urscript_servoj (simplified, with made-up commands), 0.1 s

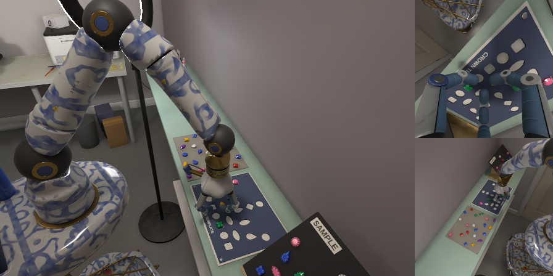R joints 14 32 -31 117 25 38 -53, 374 -259 868, -1 0 -100, 99 -15 -1, 23, tips 0 -19 133, 17 9 132, -17 10 132. Torso joints 524. Base. Camera 43 -568 1467, 55 58 -60, 73 -68 1
servoj([0.2379, 0.5575, -0.5419, 2.0361, 0.4448, 0.6661, -0.9192])
rq_move(214)
set_thumb([0.000, -0.019, 0.133])
set_index([0.017, 0.009, 0.132])
set_middle([-0.017, 0.010, 0.132])
set_torso([0.524])
set_base([0.000, 0.000, 0.0000])

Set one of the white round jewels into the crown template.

servoj([0.1148, 0.5391, -0.5403, 2.0526, 0.4332, 0.6658, -0.7907])
set_thumb([0.000, -0.019, 0.132])
set_index([0.018, 0.009, 0.132])
set_base([0.000, 0.000, -0.0001])
